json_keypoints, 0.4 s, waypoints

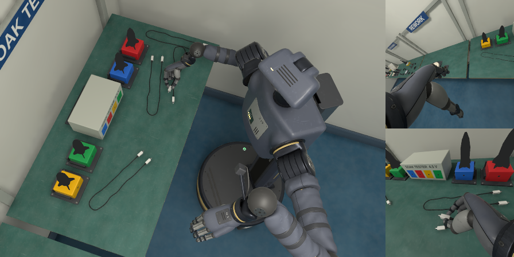R 344 -406 71, 28 63 -73, 80 -57 -18, 1, tips 17 35 123, 16 57 124, 7 45 62, -10 43 56, -22 42 51. L 403 324 533, 0 0 -100, -100 0 0, 96, tips 15 12 123, 21 -106 124, 4 -106 125, -13 -107 122, -28 -104 102. Base. Camera 566 474 1635, -16 -37 -91, -96 27 5
{"right": {"points": [310.8, -481.1, 157.9, 336.0, -400.1, 72.5, 352.9, -412.2, 68.6], "thumb": [17.1, 34.7, 123.4], "index": [16.1, 56.9, 124.0], "middle": [6.6, 44.9, 62.1], "ring": [-10.1, 43.2, 55.6], "little": [-21.8, 41.8, 50.6]}, "left": {"points": [402.7, 324.1, 652.6, 344.6, 324.1, 532.6, 460.6, 324.1, 532.5], "thumb": [15.0, 12.0, 123.1], "index": [21.1, -105.7, 124.2], "middle": [4.0, -106.2, 125.3], "ring": [-12.5, -106.9, 121.5], "little": [-28.1, -104.4, 102.2]}, "base": [0.0, 0.0, 0.000]}

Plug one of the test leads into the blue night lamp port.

{"right": {"points": [325.9, -500.8, 155.2, 381.6, -435.0, 71.1, 391.4, -451.9, 66.7], "thumb": [19.2, 57.4, 114.5], "index": [20.1, 35.0, 114.7], "middle": [6.5, 45.0, 62.9], "ring": [-10.2, 43.6, 55.4], "little": [-21.4, 41.7, 50.6]}, "left": {"points": [402.0, 325.3, 652.3, 344.0, 325.2, 532.3, 460.0, 325.2, 532.3]}}
